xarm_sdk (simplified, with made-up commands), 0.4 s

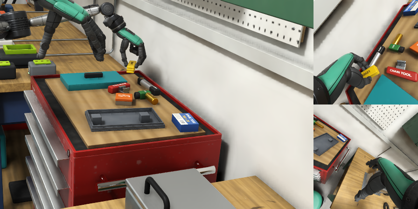R 328 -260 317, 0 0 -100, 100 0 0, 96, tips 15 -12 123, 21 106 124, 4 106 125, -13 107 122, -28 104 102. L 634 419 97, 0 1 -100, -95 32 0, 23, tips 15 -27 124, 24 -65 126, 6 -65 125, -10 -42 57, -22 -41 51. Base. Camera 223 -1207 570, 29 89 -35, 96 -28 8
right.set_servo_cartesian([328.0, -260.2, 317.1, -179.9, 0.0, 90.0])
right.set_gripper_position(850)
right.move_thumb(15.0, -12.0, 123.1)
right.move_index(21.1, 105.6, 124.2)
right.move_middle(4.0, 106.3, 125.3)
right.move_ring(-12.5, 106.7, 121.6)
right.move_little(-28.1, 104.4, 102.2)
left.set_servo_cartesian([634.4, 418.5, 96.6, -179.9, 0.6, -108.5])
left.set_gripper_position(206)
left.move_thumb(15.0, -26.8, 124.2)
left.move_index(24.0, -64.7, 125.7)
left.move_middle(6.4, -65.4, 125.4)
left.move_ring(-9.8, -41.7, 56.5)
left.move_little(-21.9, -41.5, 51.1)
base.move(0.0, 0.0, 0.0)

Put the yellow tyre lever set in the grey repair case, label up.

right.set_servo_cartesian([327.9, -260.5, 316.8, -180.0, 0.0, 90.0])
right.move_thumb(14.9, -12.0, 123.1)
left.set_servo_cartesian([609.2, 300.4, 96.2, -180.2, 0.3, -129.6])
left.set_gripper_position(73)
left.move_thumb(16.2, -40.8, 120.6)
left.move_index(22.8, -56.4, 123.5)
left.move_middle(5.8, -59.3, 123.3)
left.move_ring(-9.9, -42.2, 56.1)
left.move_little(-21.4, -41.1, 51.8)
base.move(0.0, -0.1, 0.0)
